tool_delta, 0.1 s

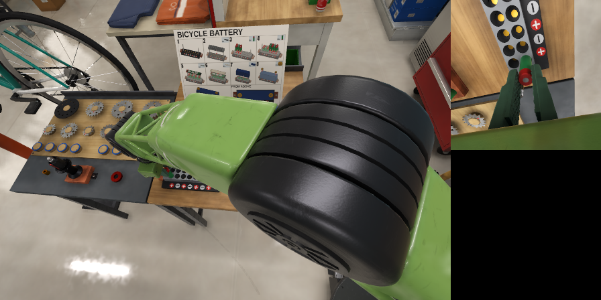R -280 650 277, 0 100 1, -11 1 -99, 17. Camera 727, -11 88 47, 99 12 0

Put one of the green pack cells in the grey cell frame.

R500500505500500500493
